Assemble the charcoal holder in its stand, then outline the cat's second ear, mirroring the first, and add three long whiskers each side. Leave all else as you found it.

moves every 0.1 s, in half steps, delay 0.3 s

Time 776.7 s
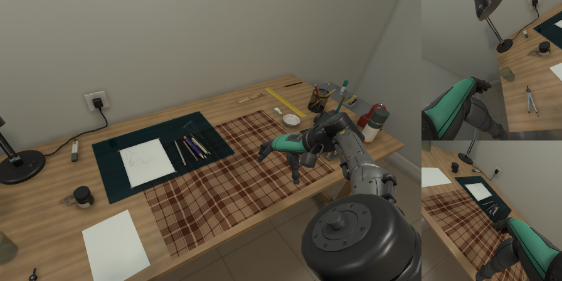C543 R549629363499600500428499570096t515488623i521606624m504606625r487607622l472604602e540558274 L377627276500600500571500430096t515512623i521394624m504394625r487393622l472396602e347595189

hold
Rm500498500
Ri498500500m500481499r500489501l500498501
Ri496500500m500456485r500458494l502476507
Ri495500500m502444462r502436467l506446496
Ri496500500m502457456r503447447l507438468
Rm502480467r502475452l504460454
Rl502486464
Rm500498493r500500493l501500485
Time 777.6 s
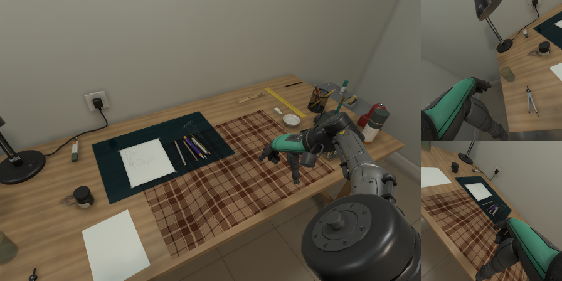C543 R549629363499600500428499570077t515488623i517605624m505554601r488552605l476565607e540558274 L377627276500600500571500430096t515512623i521394624m504394625r487393622l472396602e347595189

Rm500500495r500500498l501500497
R496500502l501500498
R484500511504500502500r500500499
R465500525510500506500l500500498
R441500540518500511500l500500498e498502504
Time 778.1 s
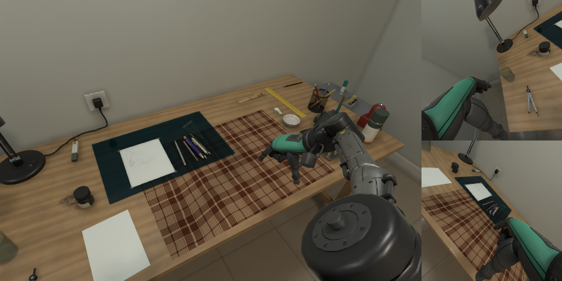C543 R549629363499600500428499570071t515488623i515605624m506543575r490540567l479538563e540558274 L377627276500600500571500430096t515512623i521394624m504394625r487393622l472396602e347595189

R416500553523502515500e494502508
R394496564527504519500e494504510
R374490568531508523500l500501499e494506510
R362482565531512525500e496506508
R352480557527516525500e494508510
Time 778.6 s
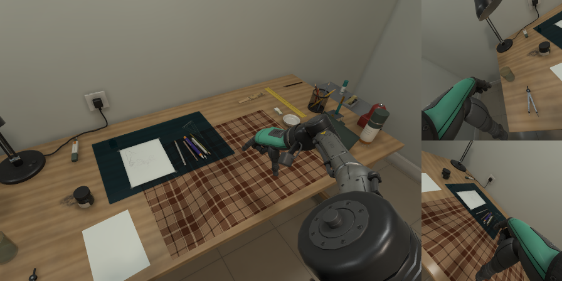C543 R534629372491599513430484569072t515488623i515605624m506544574r490540566l479538561e539558275 L377627276500600500571500430096t515512623i521394624m504394625r487393622l472396602e347595189

R346476545521520527500e494508512
R345478527513524526500e494510512
R348482505503526522500e494510510
R353490483495524516500
R362496459484522513500e494512512
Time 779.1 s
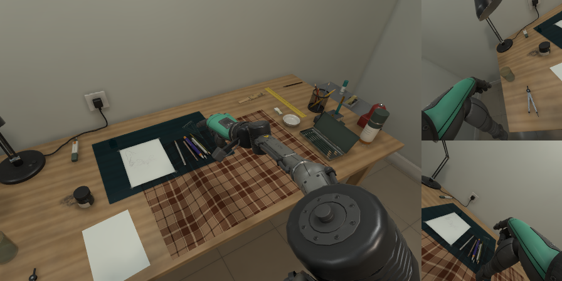C543 R496624388473589537446455571072t515488623i515605624m506544574r490540566l478539560e537560278 L377627276500600500571500430096t515512623i521394624m504394625r487393622l472396602e347594189

R372504436478518507500e496510510
R385512412472512499500e496512510
R400514397468506491500e496510508
R416514387466500487500e494506508
R434514384467494485500e494502506
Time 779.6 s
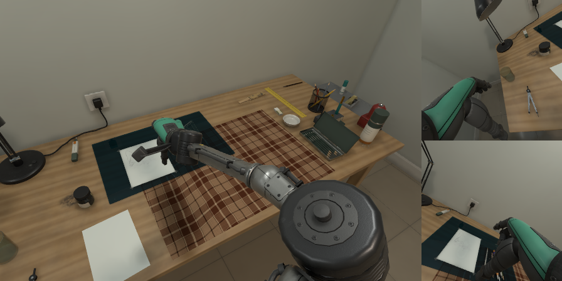C543 R460623378471590532466459585072t515488623i515605624m506544574r490540566l478539560e535562281 L377627276500600500571500430096t515512623i521394624m504394625r487393622l472396602e347594189

R450512390471492483500e496504506
R466510399475492483500e496502504
R479506417479492485500e496504504
R488506438486492489500e498504502
R493502462492494492500
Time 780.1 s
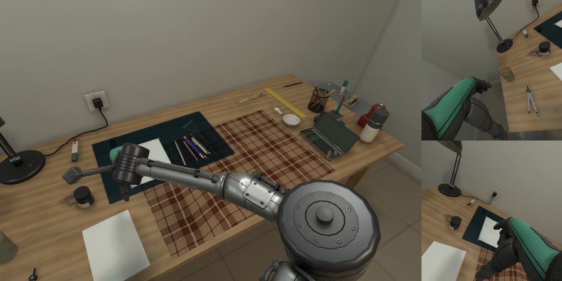C543 R442627348483598505461488591072t515488623i515605624m506544574r490540566l478539560e534564283 L377627276500600500571500430096t515512623i521394624m504394625r487393622l472396602e347594189

R497500484496496496500
hold
hold
hold
hold
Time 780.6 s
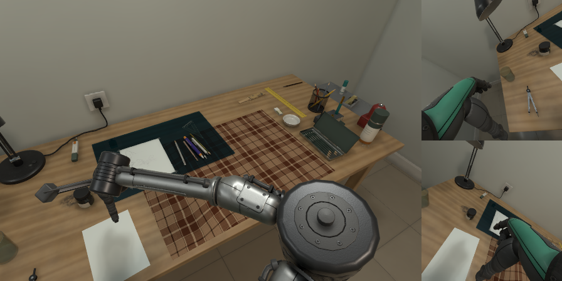C543 R440628336491599496456500590072t515488623i515605624m506544574r490540566l478539560e534564284 L377627276500600500571500430096t515512623i521394624m504394625r487393622l472396602e347595189

B500499500
B501495499
B501490498
B502485497
B502480496
B503476495
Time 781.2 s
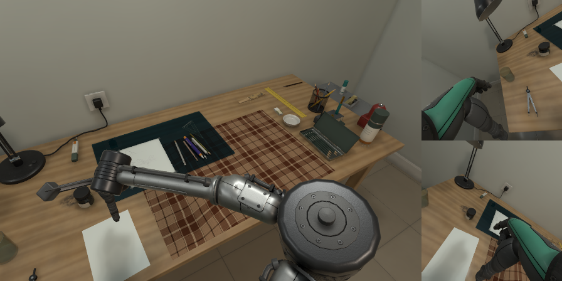C543 R441627336491599496456500590072t515488623i515605624m506544574r490540566l478539560e534564284 L377627277500600500571500430096t515512623i521394624m504394625r487393622l472396602e348595190

B503472494
B503467493
B504463492
B505459492
B505455491
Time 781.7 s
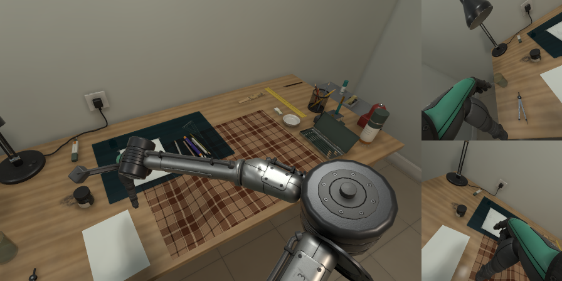C543 R451627346491599496458500591072t515488623i515605624m506544574r490540566l478539560e542564292 L387627288500600500570500429096t515512623i521394624m504394625r487393622l472396602e354595200

B505451490
R502500500 B505448489
B506445489
B506443488
B506440487
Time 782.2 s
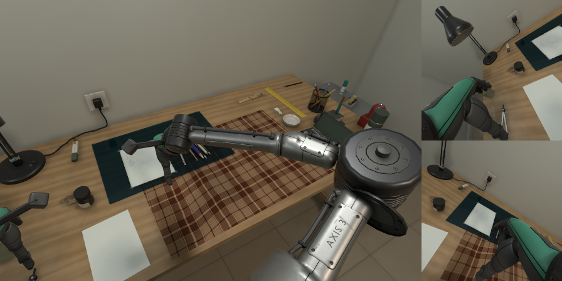C543 R471628365491599496461500592072t515488623i515605624m506544574r490540566l478539560e560564306 L405627309500600500568500426096t515512623i521394624m504394625r487393622l472396602e369595221

B506438487
B507436487
L502498500 B507434487
B507432486
B507432486
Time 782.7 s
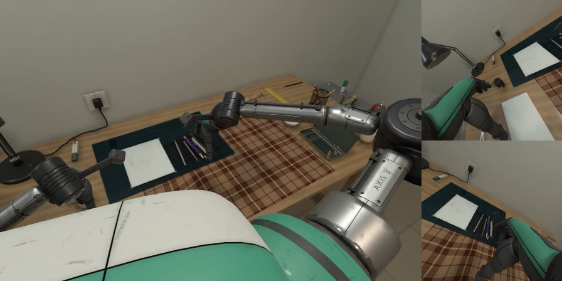C543 R499628388490599497465500594072t515488623i515605624m506544574r490540566l478539560e584564325 L430627335500600500564500423096t515512623i521394624m504394625r487393622l472396602e390595249

B507432486
B507431486
B507431486
B507431486
B507432486
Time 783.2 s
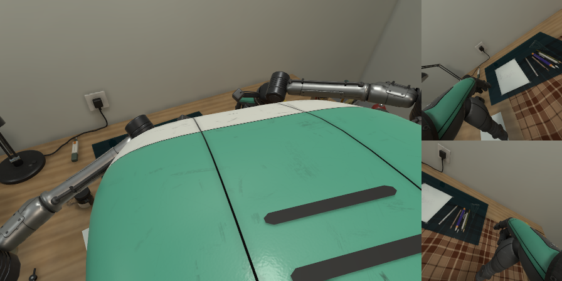C543 R532628414490599497470500595072t515488623i515605624m506544574r490540566l478539560e613564346 L460627365500600500560500420096t515512623i521394624m504394625r487393622l472396602e415595279

B507433486
B507435486
B506437487
B506439487
B506441488
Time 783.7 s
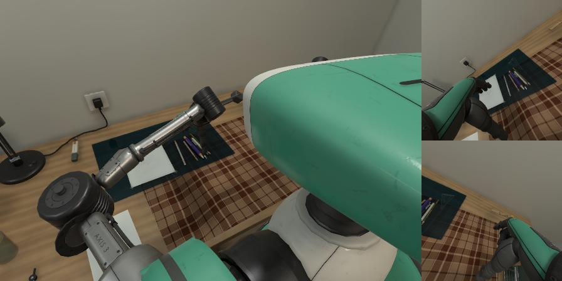C543 R566628438490599497475500597072t515488623i515605624m506544574r490540566l478539560e644564366 L492627392500600500556500417096t515512623i521394624m504394625r487393622l472396602e443595309

B506444488
B506447489
B506450490
B505453491
B504457491
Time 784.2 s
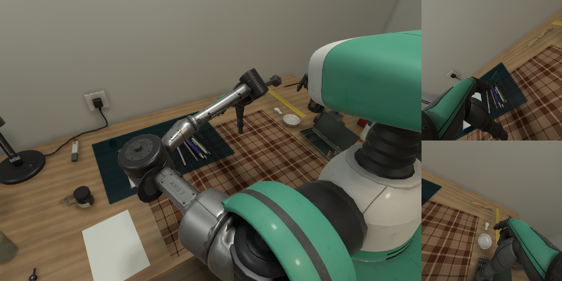C543 R597628457490599498479500598072t515488623i515605624m506544574r490540566l478539560e673564382 L522627415500600500552500415096t515512623i521394624m504394625r487393622l472396602e469595335

B504461492
B504465493
B503469494
B503474494
B503479495
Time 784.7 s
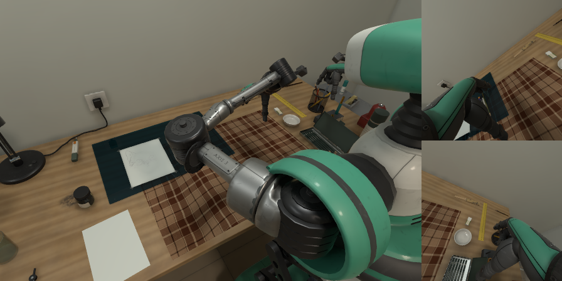C543 R621628470490599498482500598072t515488623i515605624m506544574r490540566l478539560e694564394 L544627430500600500550500413096t515512623i521394624m504394625r487393622l472396602e489595353

B502483496
B501488498
B501492499
hold
hold
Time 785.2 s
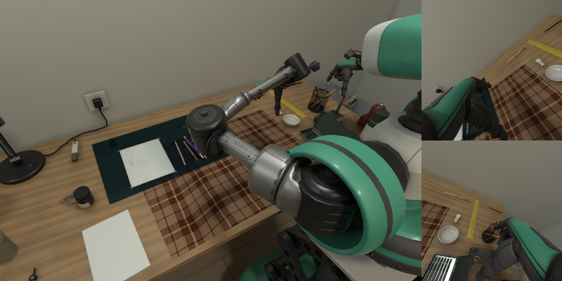C543 R633628477490599498484500599072t515488623i515605624m506544574r490540566l478539560e706564399 L555627439500600500548500412096t515512623i521394624m504394625r487393622l472396602e500595363

hold
hold
hold
R502504500i500497501
R506528500t500506501i500489501
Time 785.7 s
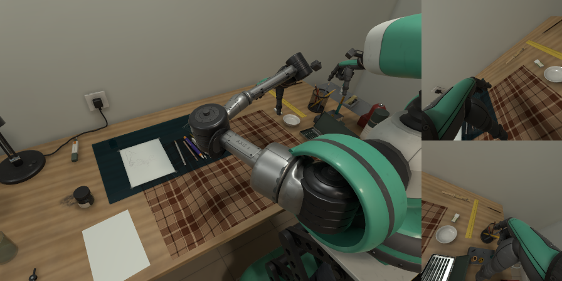C543 R634628478490599498484500599072t515488623i515605624m506544574r490540566l478539560e708564400 L556627439500600500548500412096t515512623i521394624m504394625r487393622l472396602e502595364

R510556500t500511501i500484501
R514584498500500502500t500512501i500486500
R518596499t500513500i500488500
R516584499t500513500i500487500
R510560498t500513500i500487500
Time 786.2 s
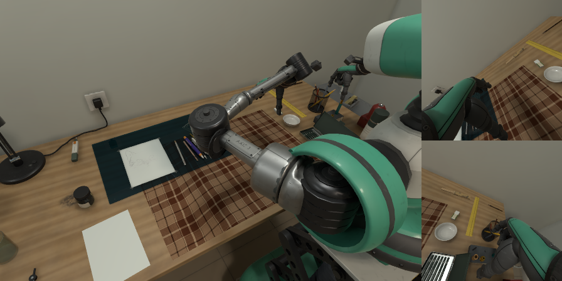C543 R635635478490599498484500599057t515496624i515592625m506544574r490540566l478539560e708566401 L556627439500600500548500412096t515512623i521394624m504394625r487393622l472396602e502595364

R504530498t500513500i500488500
R502510500502500500500t500511500i500490500
Rt500510500i500496500
Rt500509500i500496500
Rt500502499i500495499r500500499
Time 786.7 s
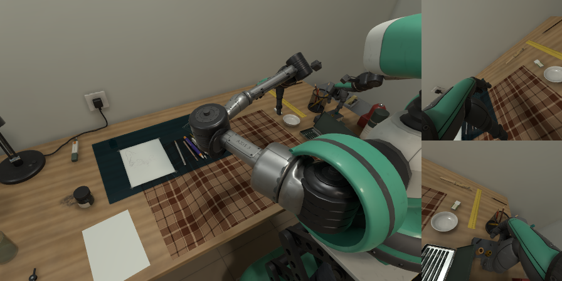C543 R638652478489599499484500599029t515514624i516574625m506544574r490540566l478539560e709573403 L556627439500600500548500412096t515512623i521394624m504394625r487393622l472396602e502595364

Rt501514496i502481495m500500498r500500498l501500498
Rt500502500i499499500m500500501r500501500l501500500
R500496500t501512498i501492498m500500499r500500499l500500499
Rt499495502i498509503m500500501r500500501l500500501
Rt499497501
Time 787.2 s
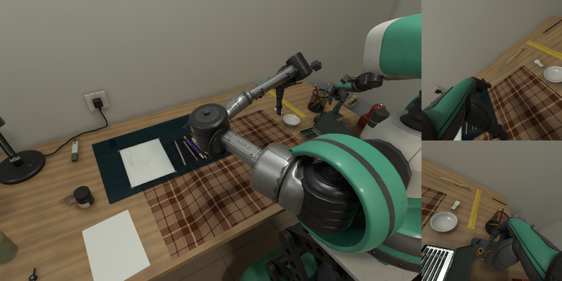C543 R638652478489599499484499599009t516528623i517560623m506543573r490540565l479539559e709573403 L556627439500600500548500412096t515512623i521394624m504394625r487393622l472396602e502595364

Rm500500501
hold
R500508500
R500526500t500499500i500501500
R500542500
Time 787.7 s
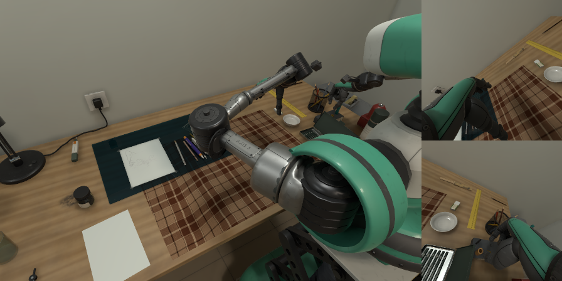C543 R638651478489599499484499599014t515526624i515567626m506544574r490540566l479539560e709572403 L556627439500600500548500412096t515512623i521394624m504394625r487393622l472396602e502595364

R500548500
R500550498
R500548498
R500540500
R498524500
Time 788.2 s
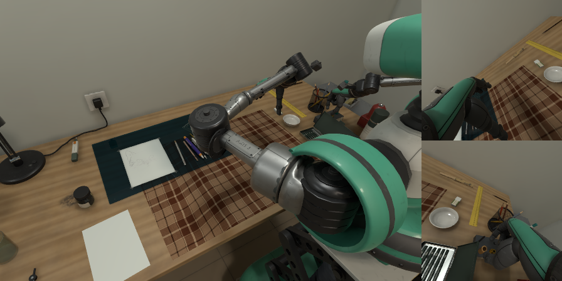C543 R638660478489599499484499599015t515525624i515568626m506544574r490540566l479539560e709578404 L556627439500600500548500412096t515512623i521394624m504394625r487393622l472396602e502595364

R500512500
hold
hold
Rt500502501i500496500
Rt500508500i500494500
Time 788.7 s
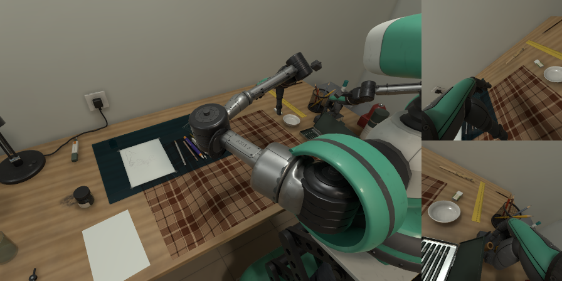C543 R638668478489599499484499599015t515525624i515568626m506544574r490540566l479539560e709586405 L556627439500600500548500412096t515512623i521394624m504394625r487393622l472396602e502595364

Rt500510500
Rt500506500i500494500
Rt500504500i500495500
Rt501501499i501496499
Rt501507498i501493498m500500498r500500498l500500498
Rt502511496i502490496m500500497r500500497
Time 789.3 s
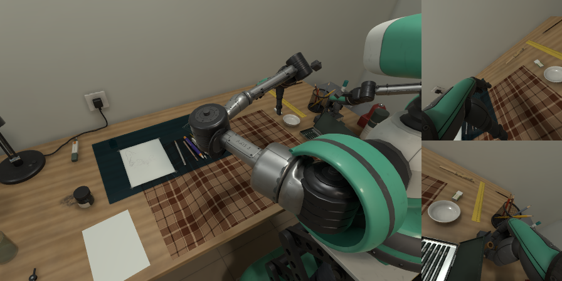C543 R638668478489599499484499599005t515533624i515562626m506543574r490540566l479539560e709586405 L556627439500600500548500412096t515512623i521394624m504394625r487393622l472396602e502595364

Rl501500497
Rt501512496i502489496m500500497r500500497
Rm500500497r500500497l501501497
Rm500500497
Rt501511497m500500497r500500497l500500498
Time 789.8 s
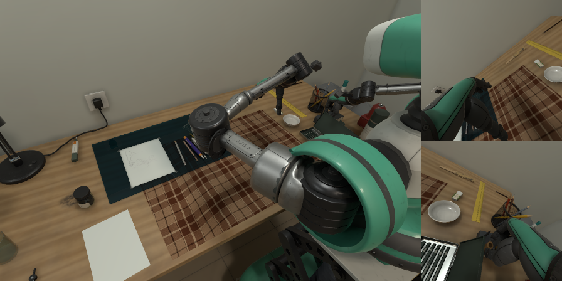C543 R638668478489599499484499599003t515534624i516560625m506544572r490540564l479539558e709586405 L556627439500600500548500412096t515512623i521394624m504394625r487393622l472396602e502595364

R500498500m500500497r500501497l500500498
R500488500
R500476500m500500497r500501498l500501498
R502456502498500500500
R506440506496500500500m500500497r500501498l500501498
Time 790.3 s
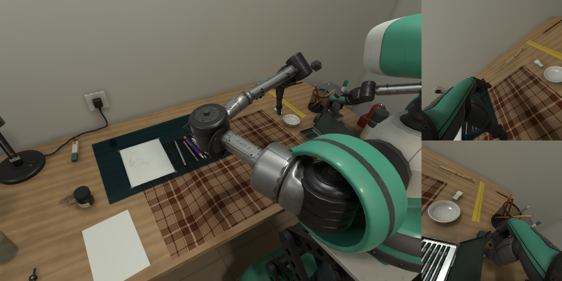C543 R638667478489599499484499599003t515534624i516560625m506544567r490540559l479540554e709586405 L556627439500600500548500412096t515512623i521394624m504394625r487393622l472396602e502595364

R521426519492500498500
R535424533484500497500
R546422546480500497500m500501499r499501499
R548430550476500497500
R548452550476500497500
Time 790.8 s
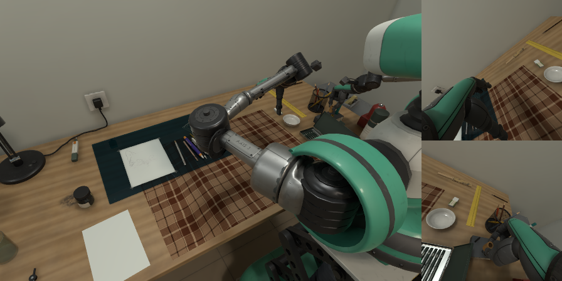C543 R641653480490599495484503599003t515534624i516560625m506544564r490541557l478541551e709576404 L556627439500600500548500412096t515512623i521394624m504394625r487393622l472396602e502595364

R550480544478500499500
R539500533484500499500
R523504521490498496500
R508504510
hold
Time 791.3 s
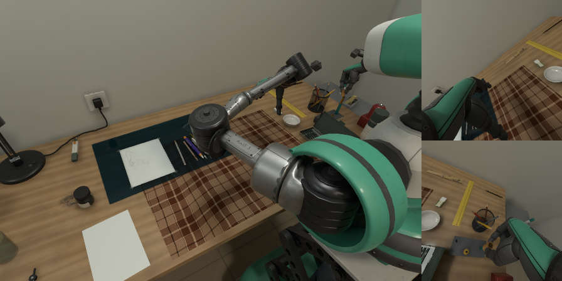C543 R654641492491596475484523596003t515534624i516560625m506545563r490542556l478541551e707594407 L556627439500600500548500412096t515512623i521394624m504394625r487393622l472396602e502595364

hold
hold
R500502500
R500504500502500498500
R500508500504500498500
